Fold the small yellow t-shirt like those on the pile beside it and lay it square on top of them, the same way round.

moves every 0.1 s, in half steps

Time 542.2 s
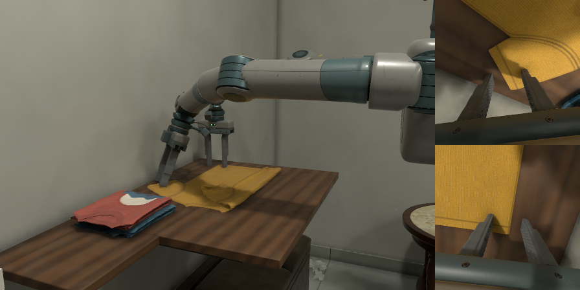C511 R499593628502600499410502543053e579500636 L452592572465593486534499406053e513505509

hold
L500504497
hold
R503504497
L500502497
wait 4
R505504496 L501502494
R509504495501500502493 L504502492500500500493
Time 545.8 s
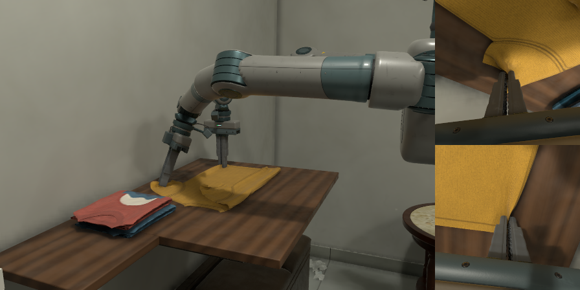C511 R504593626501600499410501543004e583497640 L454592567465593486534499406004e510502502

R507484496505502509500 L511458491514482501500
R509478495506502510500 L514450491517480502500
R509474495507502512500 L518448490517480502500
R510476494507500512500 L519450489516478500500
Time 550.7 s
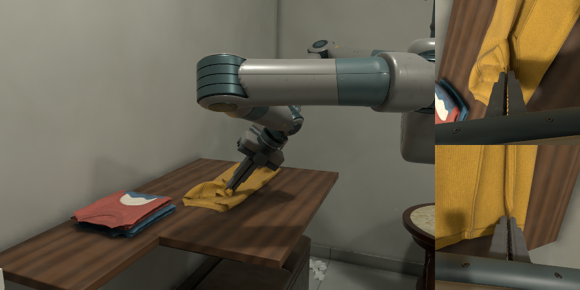C511 R525590615449582525426443536004e603491656 L508586541445579527583553516004e503504455

hold
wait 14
L504494502502498499500
L505492506503494497500
L507488512507488496500
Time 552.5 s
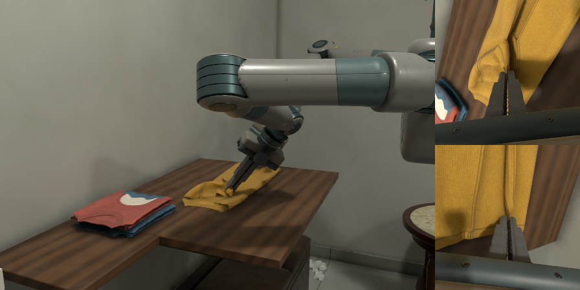C511 R525590615449582525426443536004e603491656 L508586541445579527583552518004e503504456

L508486516512484495500
L509488521515478493500
L511492519516476492500
L513500518516476492500
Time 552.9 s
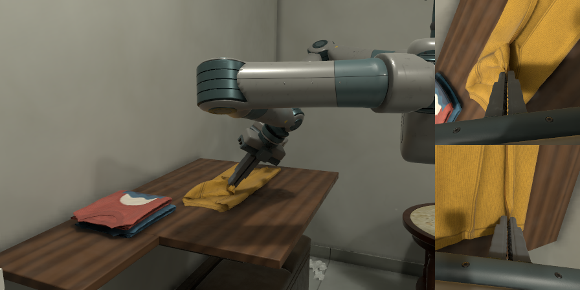C511 R525590615449582525426443536004e603491656 L509584544445579527583547531003e502506458

L514506514516478494500
L511508509513482497500
L511508507510486497500
hold
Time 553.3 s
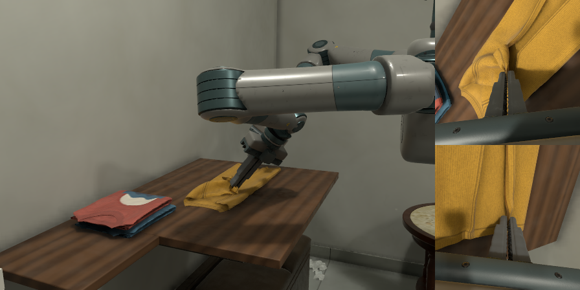C511 R525590615449582525426443536004e603491656 L511586546445579527580542543003e502510461

hold
hold
L502500499
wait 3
R521492491495500494522 L523492494495502491522
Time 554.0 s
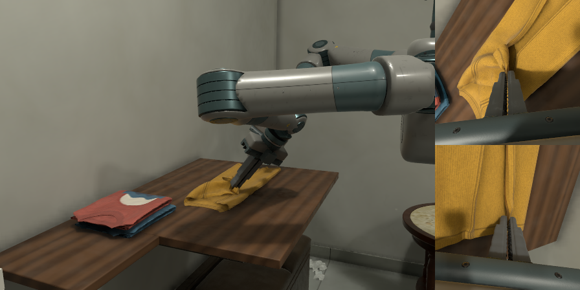C511 R525590615449582525426443536004e603491656 L511586546445579527580541544003e502511461

R540484482493502488500e510492502 L544486487489504483500e498472504
R555482475489504483500e514476504 L555484485484510477500e499462506
R559488474487508485500e513478503 L555488488481514477500
R552488478485514492500 L540488495480520483500
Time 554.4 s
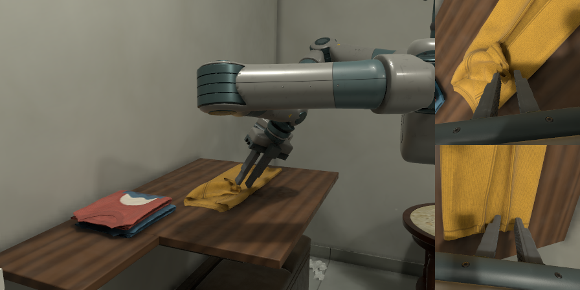C511 R532588612455587522423450540026e605487657 L518585544454586523586536537025e502507462

R543488483486522499500 L525484502481524487500
R535482486487526506500 L512478508482530491500
R531480490486530509505 L506472513482532494505
R528476490486530509500 L502466514482534494500
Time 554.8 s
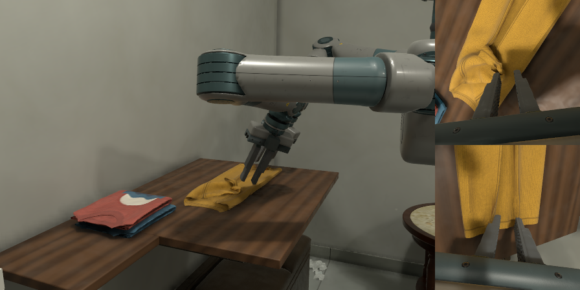C511 R538586610457588521430453554031e608488659 L521582545462591520592534520029e503501463

R526472491485532510500 L501462517482534494500
R524472491485532510500 L500462518482536494500e506450513
R524472491485534510506 L498464520482536494507
R520474493485534510500 L498468520482536494500
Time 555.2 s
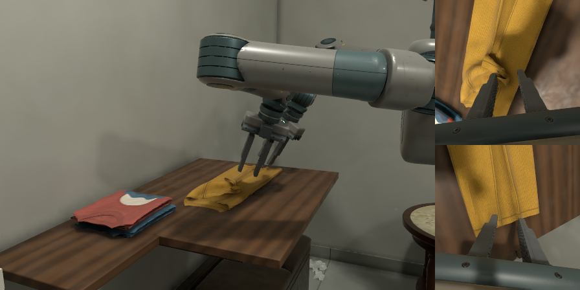C511 R542582609456587521444455569037e611489661 L521576549469594517595532498037e503493464

R518476493485534510500e508502506 L498472523482538494500
R513482494484532508500e511504507 L496478524482540494500
R510486494482530510505e511508507 L495484528483540496504
R510490497482530510500 L493490529485542494500
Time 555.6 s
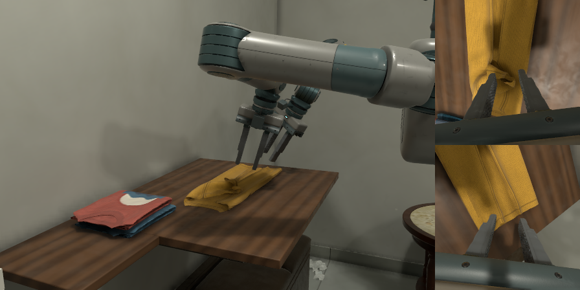C511 R544579608455587521460459582042e613489662 L520573553475596513593527474041e504488468

R509492498482528510500 L488492533488544495500
R509492498483526511500 L483494535489546493500
R507494496483526511500 L480496538492546494500
R509494498482526510500 L475496542492546494500
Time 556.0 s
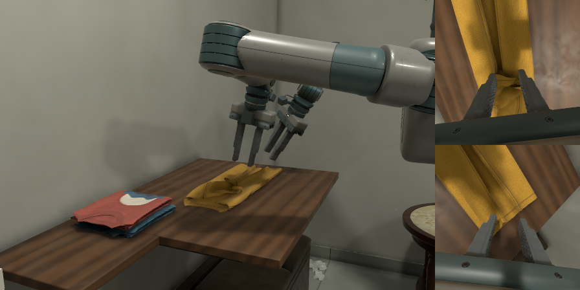C511 R545578608453586520476466591042e616492664 L518572558482598512584521450041e504488472

R507494499481526511505 L473496543491546495506
R507494499481526511500 L472496547491546495500
R508494501481526511500 L473496549491548495500
R506494501482526510500e519518510 L473496549491546495500
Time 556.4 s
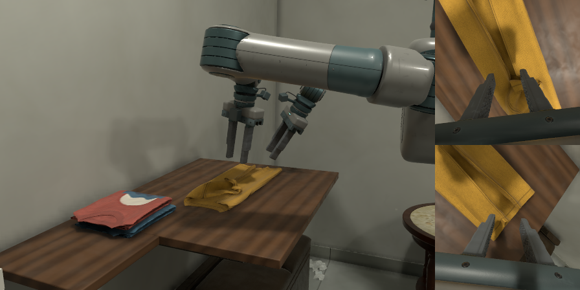C511 R546577608451585517492475597047e620496666 L513571566488599510569515429047e505489477

R506494501482526510500 L474498547489546493500
R504494499483526511500 L479496549491546495500
R504494499483526511508 L481496549492546494507
R504496499482526510500e514516507 L487496550492546494500e514512567
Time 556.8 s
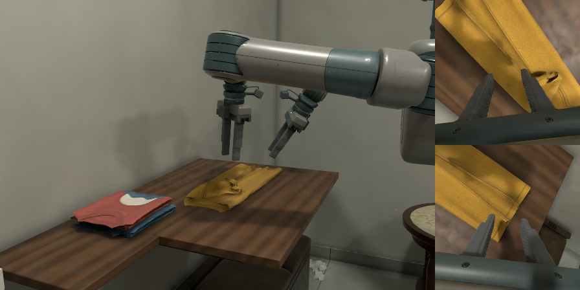C511 R547576608448584517507485599056e623499668 L509571575494600506548508413054e506492486

R503496500482526510500 L491498549491544495500e518510571
R502498499482524510500 L498498548491544495500e521508571
R502498499485524510500 L504498549492544496500
R502498499488520507500 L511500548493542495500
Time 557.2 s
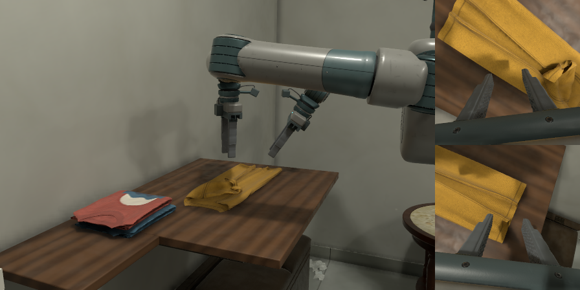C511 R547576608446583516522496597055e625502669 L508571583499600502525502403054e509493497

R502498499491518505500 L515500550495542497500
R500498500495514504500 L521504553497540497500
R499500498497512503500 L525508558499540498500
R499504498498512501500 L527512563500538497500
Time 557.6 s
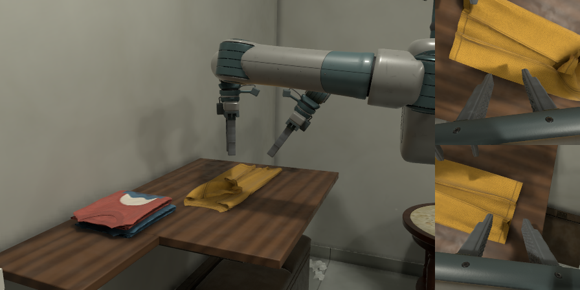C511 R547576609445582517531500595055e625503669 L511572592501600499502499400054e514495508

R499506498500510500500 L528514568500538497500
R497508500500510500500 L528518571500538497500
R497506500500510500500 L529520572499538498500
R497508500500510500500 L530522574499536498500
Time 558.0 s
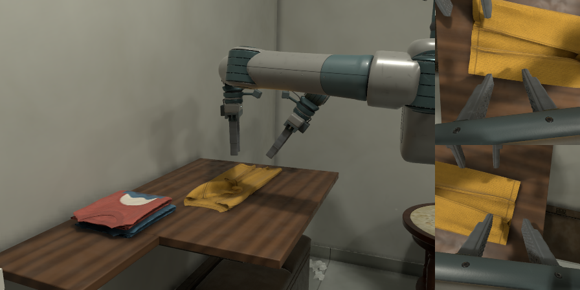C511 R546578609447582520536501593055e622505668 L515575603503600498480498402054e520499520

R497508500500510500500 L530520577499536498500
R496508498500510500500 L531522578500534497500
R496508498498508501500 L530520574500532497500
L522514552502524499500
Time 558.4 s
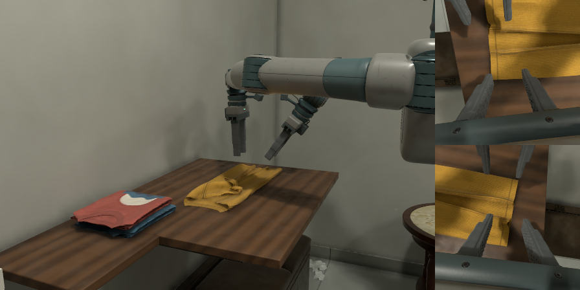C511 R546579609448582523541501591055e619506667 L520579616505600496462498408054e532504535

hold
L505500506
hold
hold
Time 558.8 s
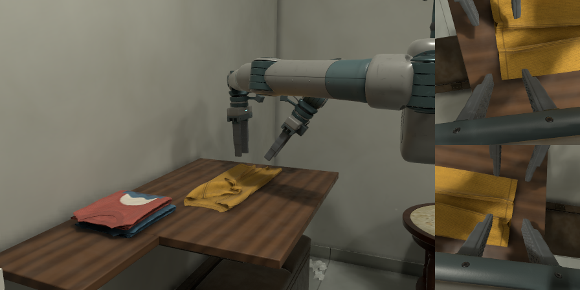C511 R546580609448582523542502591055e619507667 L522580620505600496456499410054e536505539

hold
L497486481501502502493
L492474462503504503486
R500498497 L486464446504506505500
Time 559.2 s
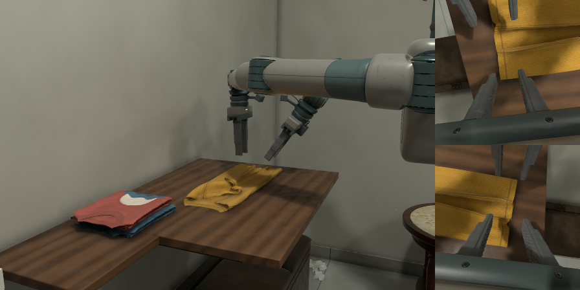C511 R546580610448582523542502591055e620507667 L521578618503600497455498411040e533504536

L484462438504508505491
L485464432503508503500
L484466430503510503493
L483476423503510503500
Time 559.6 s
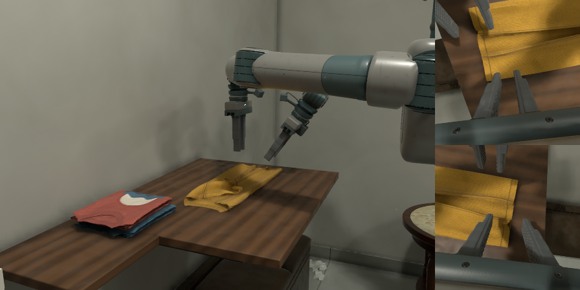C511 R545580609448582523542502591055e620507667 L518573608501600499451499413025e523499524

L481484417504512502496
L480492407503514500500
L481496399503516497495
L480498392503518497500
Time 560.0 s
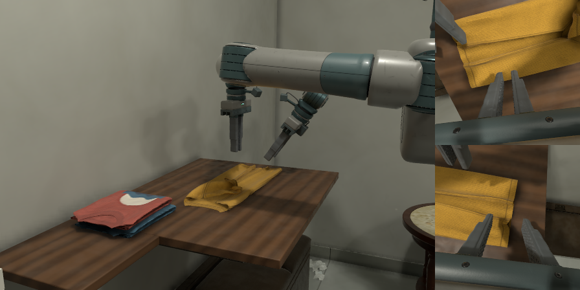C511 R545580609448582523542502591055e620507667 L515571595500600501445501417016e514496509

L480498386502520496495e456494388
Re495494497 L479498382502520496500
L480500379502520496496
L481500380502520496500
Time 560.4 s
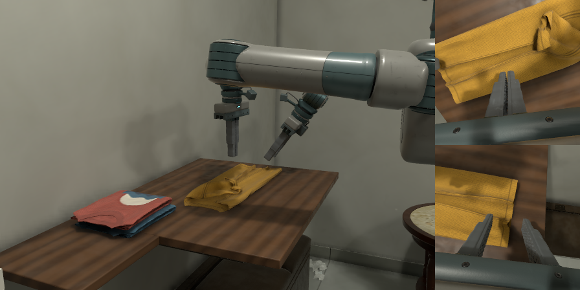C511 R545580609447582523542502591055e620507667 L511571576501600503436503423003e507495490

L479500385502520496500
L480502395502520496500
L480502404503520497500
L482506416503518497500
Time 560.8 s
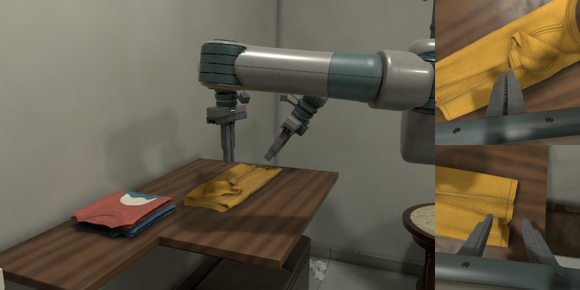C511 R545580609448582523542502591055e620507667 L507572559504600504428505431003e503496471

L483512426502516496500
L482530437502516496500
L482550447503514495500
L488564463502512496500
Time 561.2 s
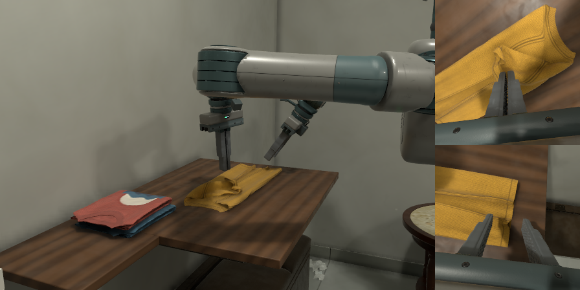C511 R545580609448582523542502591055e620507667 L504576548506600505422508438003e503500460

L494568477502508496500e499538480
L498568488
L501562494
L502544499
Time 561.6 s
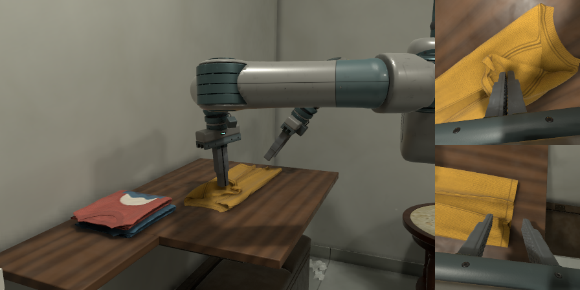C511 R545580609448582523542502591055e620506667 L503587545508599506420510441003e502506457

L502522499
hold
hold
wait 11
L502500499
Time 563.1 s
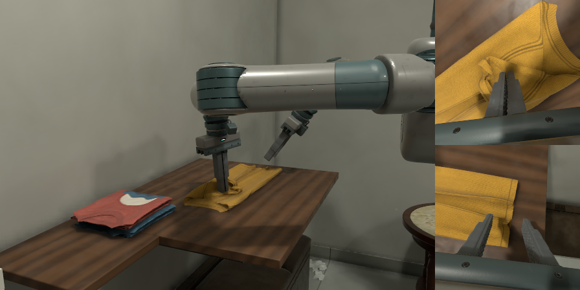C511 R545580609448582523542502591055e620506667 L503590545508599506420510441003e502508457

L503502500
L503506500501502502500
L507504502
L508502504501500502512
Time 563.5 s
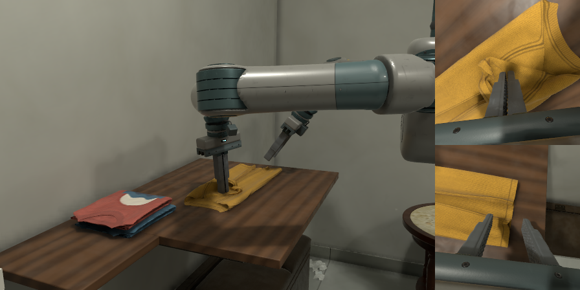C511 R545580609448582523542502591055e620506667 L503591545508600506419510442007e502508457

L512498505
L514496507500500500511
L514496507
L511496507500500500512
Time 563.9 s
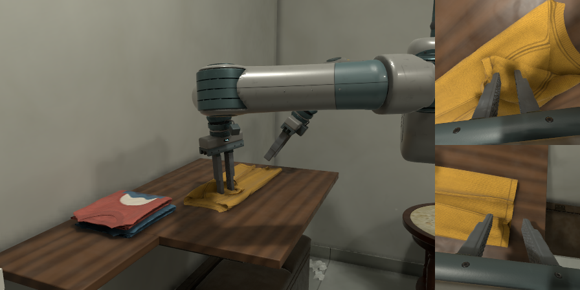C511 R545580609448582523542502591055e620506667 L505591547508600506419510442038e502508458

L511496507
L511496507500500500512
L514496507
L512498505500500500511
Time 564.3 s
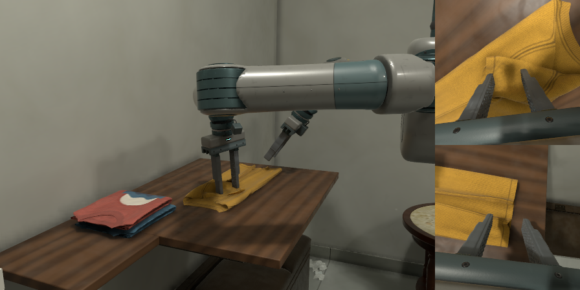C511 R545580609448582523542502591055e620506667 L507590548508600506419510442061e502508460

L514498507
L512498505500500500512
L514496507
L511496507500500500511
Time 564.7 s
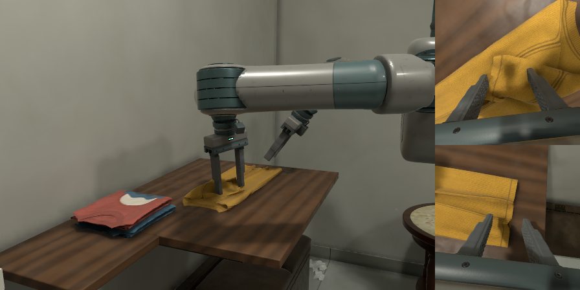C511 R545580609448582523542502591055e620506667 L508590549508600506420510441084e502508461

hold
hold
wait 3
L503498497503500497500
L503496497505500493500
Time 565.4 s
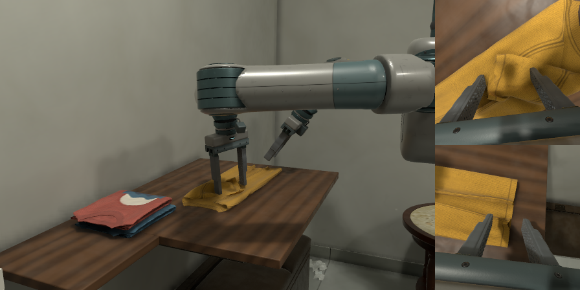C511 R545580609448582523542502591055e620506667 L509590550508599506420510441084e502508462

L503494497508500491500
L502490499510500487500
L500490497513500484500
L498490494513500481500
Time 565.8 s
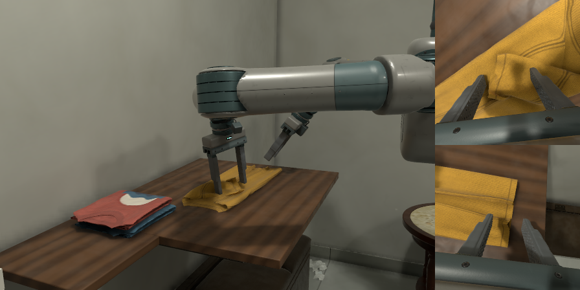C511 R545580609448582523542502591055e620506667 L509589550514598511420518442084e502510458

L495492491512498483500
L492490491511496485500
L488492489511494488500
L486494486508492491500
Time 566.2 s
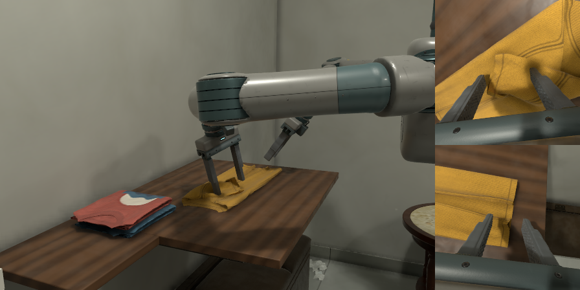C511 R545580609448582523542502591055e620506667 L508588549523596518424529442084e503512453

L486496486506492492500
L486496486
L490498488503494495500
L491498489
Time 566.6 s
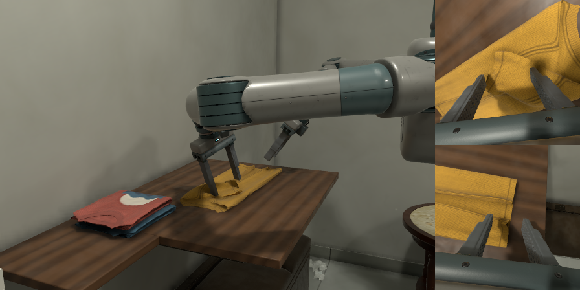C511 R545580609448582523542502591055e620506667 L505587547526594521427534441084e503514449

L494498492
hold
hold
hold
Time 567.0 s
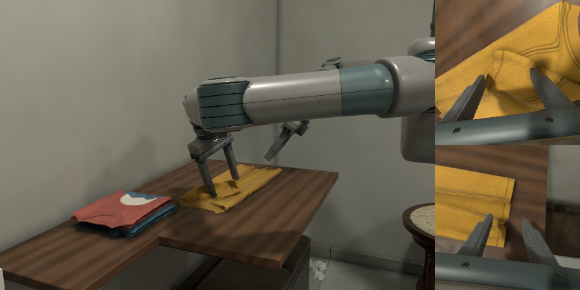C511 R545580609448582523542502591055e620506667 L504587546527594522428535440084e503514448

L502476499498498504500
L502452499495496507500
L501438502492492509500
L501440507491492511495e495452522
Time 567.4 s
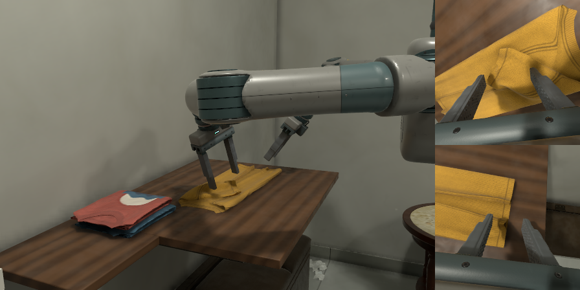C511 R545580609448582523542502591055e620506667 L504580546523595520429530437084e503510448

L503452519489488509500e495458538
L503462534489486509496e495462554
L502468556489484509500e496464576
L503472578489484509494
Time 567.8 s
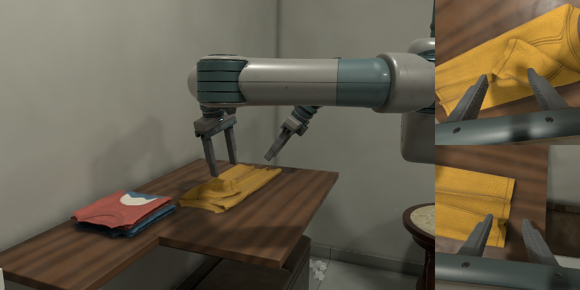C511 R545580609448582523542502591055e620507667 L504574552516597516432523430069e503503455

L504474601488482510500
L508478616485480510495
L516484622485480510500
L523490619486480509496
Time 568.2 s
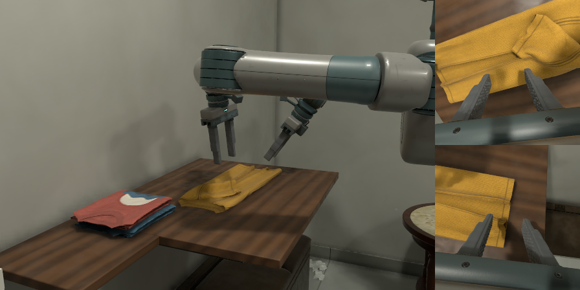C511 R545580609448582523542502591055e620507667 L506571570510599509439513422060e504499476

L531496612489482509500
L536502605491486508500
L536506600491488505500
L537508597493488504495
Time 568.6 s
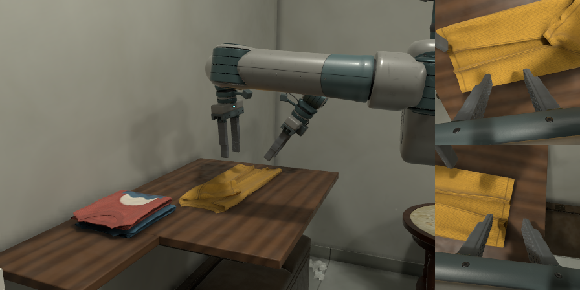C511 R545580609448582523542502591055e620507667 L511572588506600503446506416055e509497498

L536514593493488504500
L535516588493490504500
L532518582493490504500
L530518577494492502500
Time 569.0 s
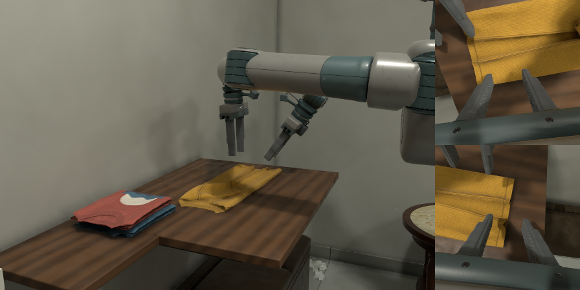C511 R546580609448582523542502591055e620507667 L516575603505600499451501413055e518499517

L528520571495492504500
L527522566495492504500
L524524560495492504500
L522524555495494504500
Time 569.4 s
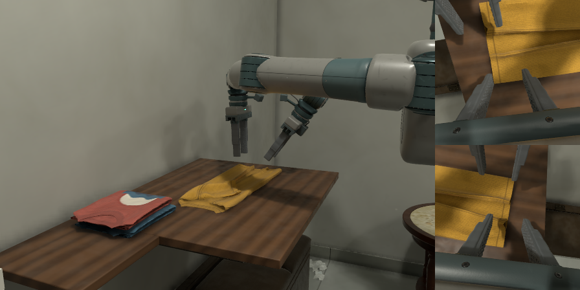C511 R545580609448582523542502591055e619507667 L521579614504600495455498411055e528503531

L515516537497496503500
hold
L504500505
hold
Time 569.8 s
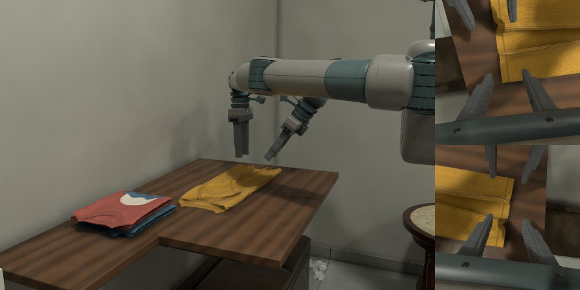C511 R545580609448582523542502591055e619507667 L522580618503600494456496410055e534505538

hold
hold
R503504497 L502504499
R502510496 L502512499
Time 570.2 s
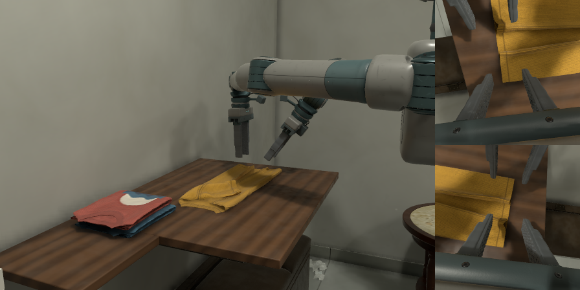C511 R546580609448582523542502591055e619507667 L522581618503600494456496410055e534505538

R502522493498500501500 L504526499
R502532493e499522498 L506536501
R502538493497498503500 L507542502498500501500
R502538493 L505542503
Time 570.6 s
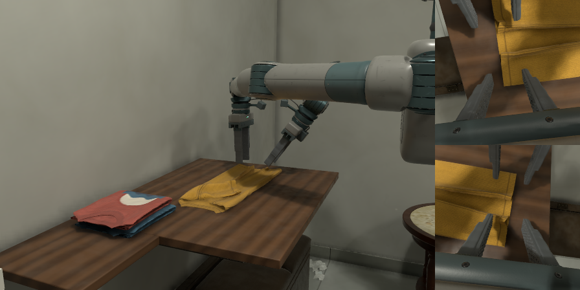C511 R546585609447582522542503591055e619510667 L522587619503600494456496410055e536508539

R502532493 L507536502
R502524493498498501500 L504526502
R502514493 L502514499
hold
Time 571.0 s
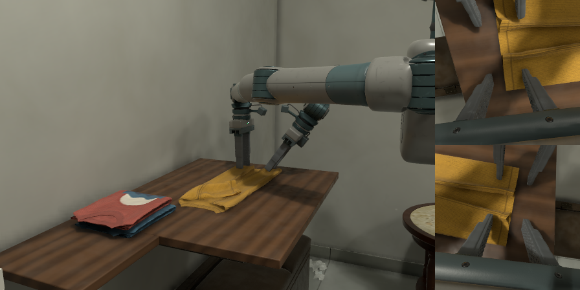C511 R546590608446582520541504591055e620514667 L523591620503600494456495410055e538511541

L502500496
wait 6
R500500497 L501498494
R499500498 L501500494
R499502498 L501502494
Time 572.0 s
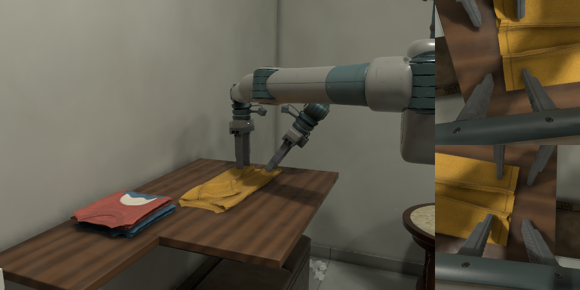C511 R546590608446582520541504591055e620514667 L523592619502600494456495410055e537512540

R499502498 L502504496
R499502498 L502504496
R497502500 L502504496
R497502500 L502504496
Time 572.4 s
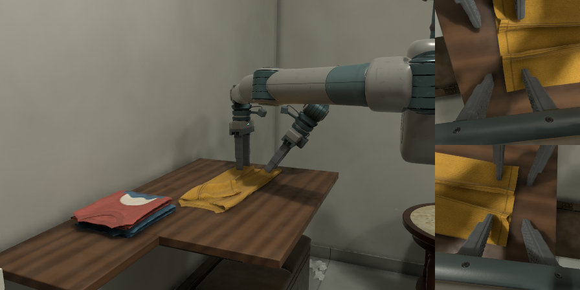C511 R545591608446582520541504591055e620515667 L523593619502600494456495410055e537512540

R497504500 L503504495
L503504495
R499504498
R497504500 L502502496
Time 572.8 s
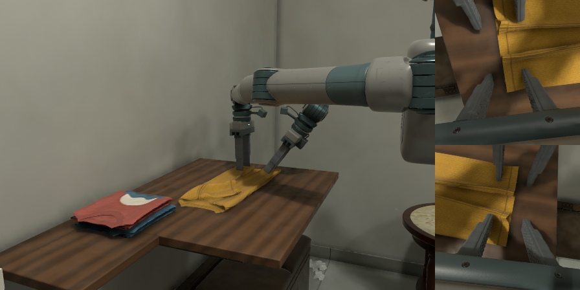C511 R545591608446582520541505591055e620515667 L523593619502600494456495410055e537512540

R499502498
hold
R499502498
L502504496
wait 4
L502502496
R497504497 L501502494
R498504494502500499493 L499502490502500499493
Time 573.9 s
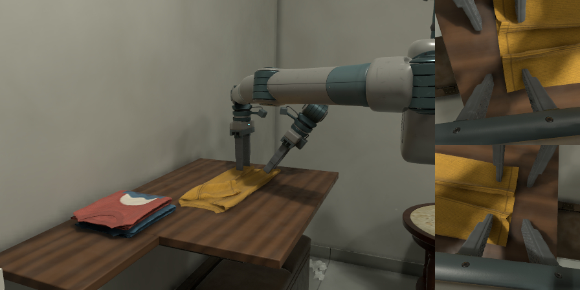C511 R545591608446582520541505591055e620515667 L523593619502600493456495410055e538513541

R497502490 L498502488
R497504490502502499493 L497502487502500499494
R497504490 L497504487
R497504490499500498494 L498504488500500500493
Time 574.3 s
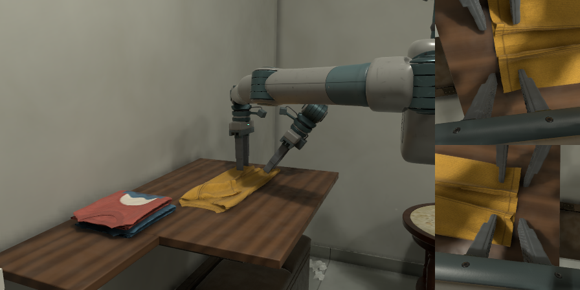C511 R544591607446581520541505591041e618516666 L522593618502600494456495410041e536512539

R495502488 L498502488
R497504487500500497493 L498502488499500498493
R497504487502500499500 L497502487
R497504487502500499493 L497504487502500499493
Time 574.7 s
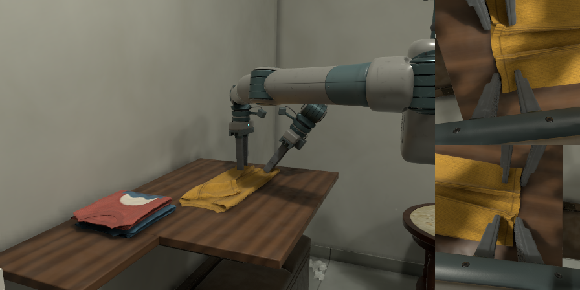C511 R543591606446582520541505591027e617516665 L522593617502600493456495410027e535512538

R495504488 L496504485502500499500
R497504490500500500493 L497504487502500499494
R497504487 L495502488
R498504488500500500495 L497504490500500500494
